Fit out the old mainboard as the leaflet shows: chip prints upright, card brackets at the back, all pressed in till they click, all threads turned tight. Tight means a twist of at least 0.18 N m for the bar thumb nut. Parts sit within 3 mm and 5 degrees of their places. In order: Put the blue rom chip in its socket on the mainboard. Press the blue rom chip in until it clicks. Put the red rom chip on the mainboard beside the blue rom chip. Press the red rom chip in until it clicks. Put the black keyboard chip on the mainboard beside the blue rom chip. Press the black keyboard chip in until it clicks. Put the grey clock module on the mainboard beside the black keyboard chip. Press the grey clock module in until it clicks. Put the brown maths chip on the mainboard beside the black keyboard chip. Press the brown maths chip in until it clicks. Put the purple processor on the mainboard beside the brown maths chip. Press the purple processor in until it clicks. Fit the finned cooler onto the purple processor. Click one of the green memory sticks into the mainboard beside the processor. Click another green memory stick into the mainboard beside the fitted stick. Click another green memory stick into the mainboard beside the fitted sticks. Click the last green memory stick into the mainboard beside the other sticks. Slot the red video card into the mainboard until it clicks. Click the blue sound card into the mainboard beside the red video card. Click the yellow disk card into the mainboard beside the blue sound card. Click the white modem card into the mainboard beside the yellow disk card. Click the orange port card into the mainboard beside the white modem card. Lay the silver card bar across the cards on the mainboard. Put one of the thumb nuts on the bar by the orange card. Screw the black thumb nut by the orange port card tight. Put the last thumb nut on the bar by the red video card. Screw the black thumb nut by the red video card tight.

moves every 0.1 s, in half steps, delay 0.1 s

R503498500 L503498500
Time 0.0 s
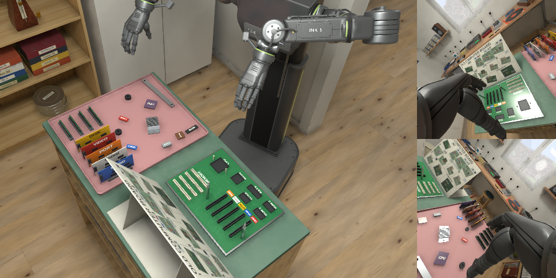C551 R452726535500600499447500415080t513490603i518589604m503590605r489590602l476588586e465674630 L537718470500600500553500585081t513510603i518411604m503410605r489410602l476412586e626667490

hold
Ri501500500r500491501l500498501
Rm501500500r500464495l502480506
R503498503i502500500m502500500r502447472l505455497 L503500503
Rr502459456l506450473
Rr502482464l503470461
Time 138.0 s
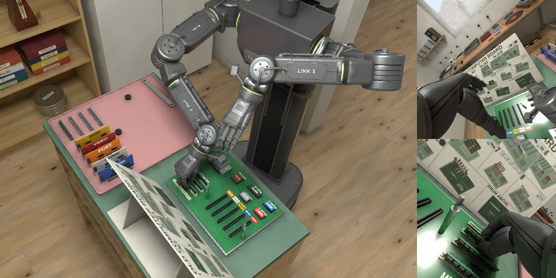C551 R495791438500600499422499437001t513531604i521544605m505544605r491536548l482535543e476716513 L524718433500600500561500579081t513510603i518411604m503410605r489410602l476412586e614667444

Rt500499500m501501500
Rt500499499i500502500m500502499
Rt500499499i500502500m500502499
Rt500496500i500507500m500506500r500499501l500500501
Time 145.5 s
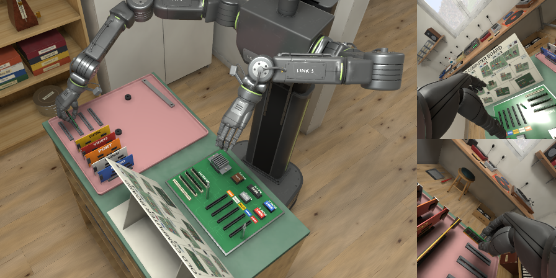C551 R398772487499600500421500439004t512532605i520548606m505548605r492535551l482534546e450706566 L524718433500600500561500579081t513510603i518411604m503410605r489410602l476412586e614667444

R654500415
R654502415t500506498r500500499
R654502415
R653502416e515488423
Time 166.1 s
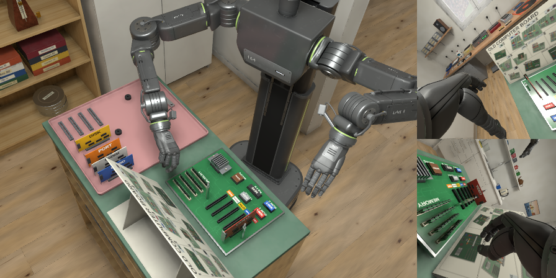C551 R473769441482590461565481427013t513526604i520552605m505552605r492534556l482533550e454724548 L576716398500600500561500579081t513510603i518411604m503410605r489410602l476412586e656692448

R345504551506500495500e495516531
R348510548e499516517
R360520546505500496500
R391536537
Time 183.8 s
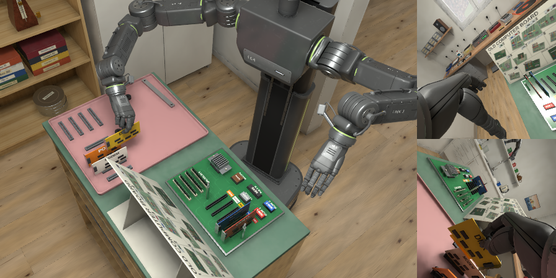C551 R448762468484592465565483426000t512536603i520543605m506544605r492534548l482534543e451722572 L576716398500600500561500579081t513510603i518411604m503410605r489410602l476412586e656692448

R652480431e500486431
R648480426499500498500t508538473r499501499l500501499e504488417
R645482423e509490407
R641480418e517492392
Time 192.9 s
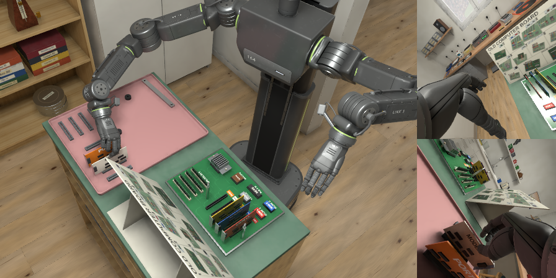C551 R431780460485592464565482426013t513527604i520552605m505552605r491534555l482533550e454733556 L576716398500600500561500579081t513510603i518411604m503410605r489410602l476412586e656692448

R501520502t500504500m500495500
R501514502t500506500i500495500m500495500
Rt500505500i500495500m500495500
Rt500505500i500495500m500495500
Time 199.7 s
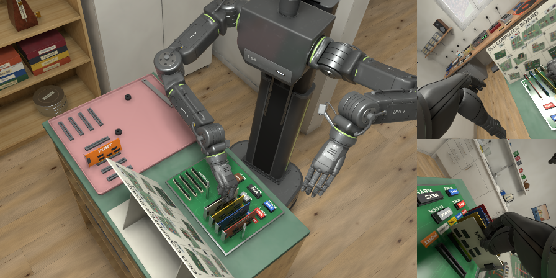C551 R525779419487592462567480428000t512536603i520544605m505544605r492536547l482535543e477732515 L577716398500600500561500579081t513510603i518411604m503410605r489410602l476412586e656692447

R493524498t506536474m498477483
R492524499
R492526499t508538471m498479485
hold
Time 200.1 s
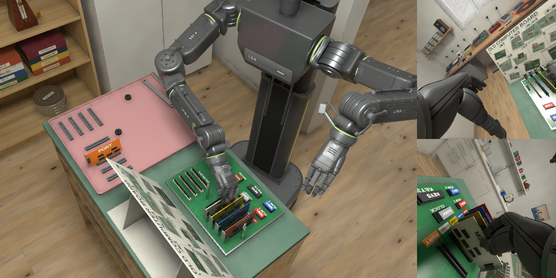C551 R525781418487592462567480428000t512536603i519544605m505544605r492536547l482535543e478733515 L577716398500600500561500579081t513510603i518411604m503410605r489410602l476412586e656692447

hold
hold
hold
R496508501
R498500504t505531481i496483491m498483490
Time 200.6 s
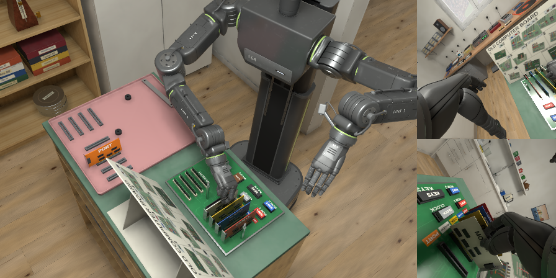C551 R524781418487592462567480428000t512537603i520545605m505545605r492536547l482535543e478733515 L577716398500600500561500579081t513510603i518411604m503410605r489410602l476412586e656692447

R498498504t501511495i499494497m499494497
R498496504t500499500i500501500m499500500
R498488504t500499500m500501500
R497474505
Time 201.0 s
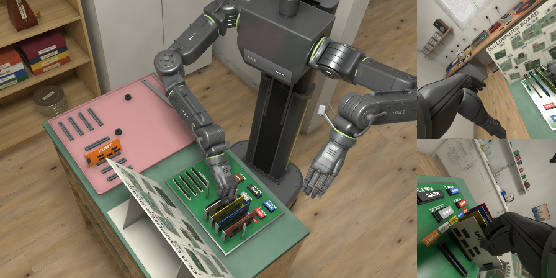C551 R524780418487592463567481428000t512535603i520547605m505546606r492536547l482535543e477733515 L576716397500600500561500579081t513510603i518411604m503410605r489410602l476412586e656692447

R490450506t500500499i499500499
R474430510500500500500t500497499i500503499m500503499
R436432521t500493500i500506499m500506499r500499504l500500501e458452528
R394446534t500493501i500505500m500505500r500499503l500498505
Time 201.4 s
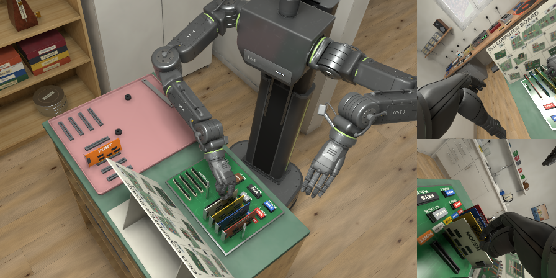C551 R521772419487592463567481428005t512532603i520550604m505550605r492536548l482535543e474728517 L576716398500600500561500579081t513510603i518411604m503410605r489410602l476412586e656692448

R363470544r500498506l500499503
R345486548t500498501i500500501r500500503
R339498551500502500500r500500503l500500501
R338504555
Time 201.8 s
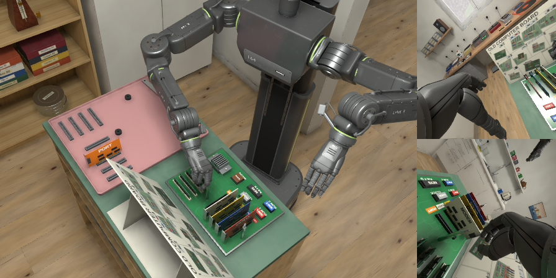C551 R499768426487592463567481428013t512527604i520552605m505552605r492535553l482534547e464725528 L576716398500600500561500579081t513510603i518411604m503410605r489410602l476412586e656692448

R339506559r500500502
R340508563503502500500l500500501
R342506569e471512573
R346508576501502502500r500499501l501500502e474510571
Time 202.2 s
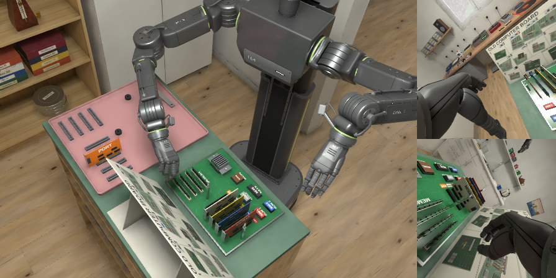C551 R474770434486592464566481427012t512527604i520552605m505552605r492535555l481533548e458727540 L576716398500600500561500579081t513510603i518411604m503410605r489410602l476412586e656692448

R350506584e477510571
R354508591500502500500e480510565
R359506597500502500500
R363508604
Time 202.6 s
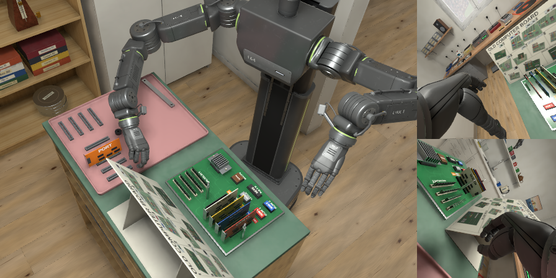C551 R450771447486592464565481427012t512527604i520552605m505552605r492534555l482533550e454729551 L576716398500600500561500579081t513510603i518411604m503410605r489410602l476412586e656692448

R367510606
R374514605
R396526588
R423534567
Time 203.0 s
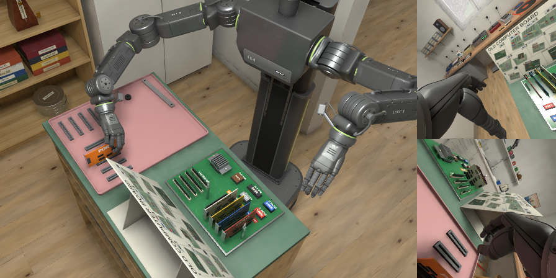C551 R430773463486592464565481426012t512527604i520552605m505552605r492534555l482533550e453730560 L576716398500600500561500579081t513510603i518411604m503410605r489410602l476412586e656692448

R455530540
R479518521501502502500
hold
hold
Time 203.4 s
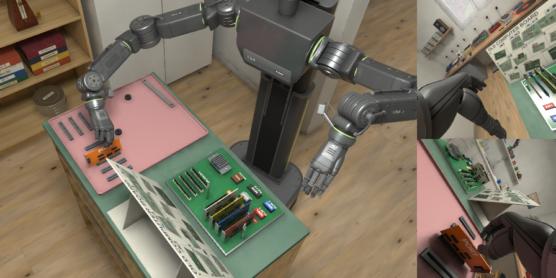C551 R424777468485592464565481426012t512527604i520552605m505552605r492534555l482533550e453732561 L576716398500600500561500579081t513510603i518411604m503410605r489410602l476412586e656692448

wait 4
R503498500
hold
hold
hold
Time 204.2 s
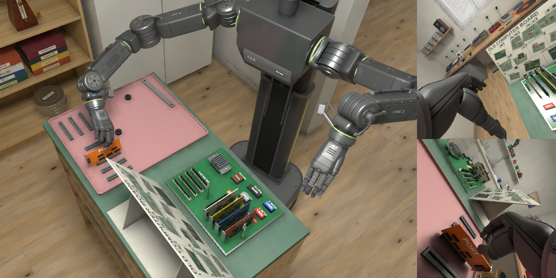C551 R424777467485592464565482426012t512527604i520552605m505552605r492534555l482533550e453732561 L576716398500600500561500579081t513510603i518411604m503410605r489410602l476412586e656692448

R500504503
R498512504e501500492
R498522504
R500528503t500502500i500497500m500498500
R501530502t500504500i500494500m500495500
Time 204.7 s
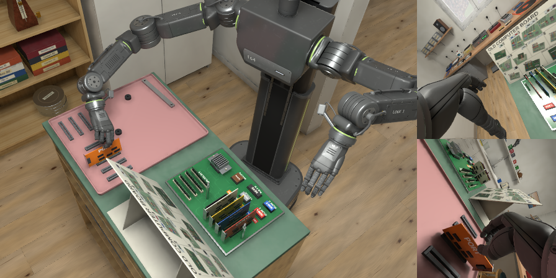C551 R424780468485592464565482426011t512527604i520551606m505552605r492534555l482533550e454733561 L576716398500600500561500579081t513510603i518411604m503410605r489410602l476412586e656692448

R501528502t500504500
Rt500504500i500494500m500495500
Rt500504500i500494500m500495500
Rt500504500m500495500
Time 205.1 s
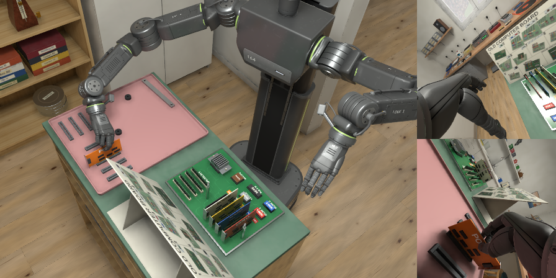C551 R424783468485592464565482426001t513532604i520545606m505546605r492534555l482533550e454734560 L576716398500600500561500579081t513510603i518411604m503410605r489410602l476412586e656692448

Rt500501500m500499500
Rt502518492i497491496m499493495r500500499l500500499
Rt505534480i495484491m498486490r500500497l500500498
R501500502t508542469i494478487m498482486
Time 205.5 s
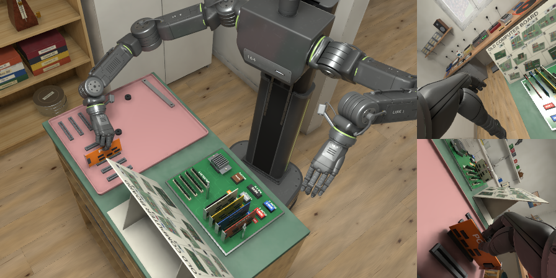C551 R424783468485592464565482426000t512533604i519542605m505542604r492534555l482533549e454734560 L576716398500600500561500579081t513510603i518411604m503410605r489410602l476412586e656692448

Rm498482488r500500498l500500498
Rt507540471i493477486m498481487r500500498l500500498
R501490502t507539471r500500498
R501482502r500500498l501501498
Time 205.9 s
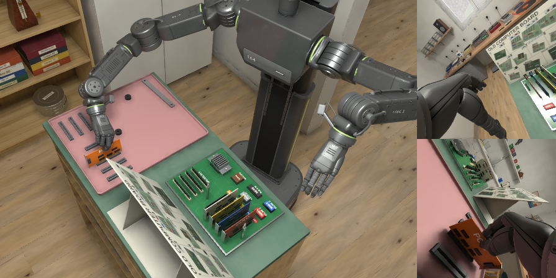C551 R424783468485592464565482426000t512535603i520542605m505543604r492534552l482533546e454734560 L576716398500600500561500579081t513510603i518411604m503410605r489410602l476412586e656692448

R500470503
R504460502r500500498l500500498
R521448497
R546440492
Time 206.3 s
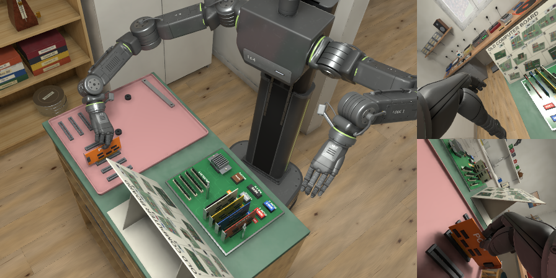C551 R424779468485592464564482426000t512535603i520542605m505543604r492534549l482534544e453732561 L576716398500600500561500579081t513510603i518411604m503410605r489410602l476412586e656692448

R586438480r499501499l500501499e490470528
R622444473e490470525
R650450464500498500500e492468515
R663456461503498500500
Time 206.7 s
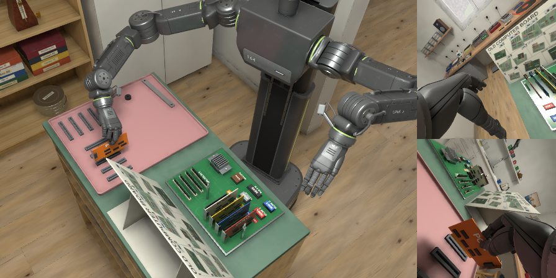C551 R437770464484592465564483426000t512535603i520542605m505543604r491534548l482535543e452727566 L576716398500600500561500579081t513510603i518411604m503410605r489410602l476412586e656692448

R666456458r500501499
R667458454
R666456450500500500500
R664456444501500502500e508474421
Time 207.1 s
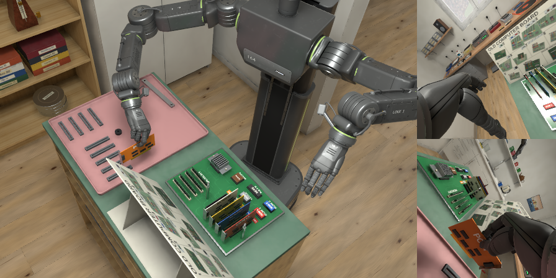C551 R462764458484593466565484426000t512535603i520542605m505543604r491535548l482535543e451723562 L576716398500600500561500579081t513510603i518411604m503410605r489410602l476412586e656692448

R660454437e513472409
R656454429501500502500e524474388
R651454421501500502500e535472376
R645452413501500502500
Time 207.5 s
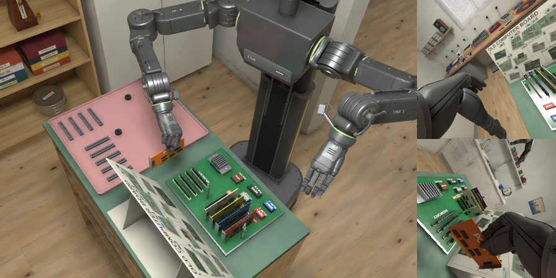C551 R487757447483593467565486425000t512535603i520542605m505543604r492535547l482535543e454719546 L576716398500600500561500580081t513510603i518411604m503410605r489410602l476412586e656692448

R641452406501500502500
R637458404501500502500
R625492409501500502500
R607538422
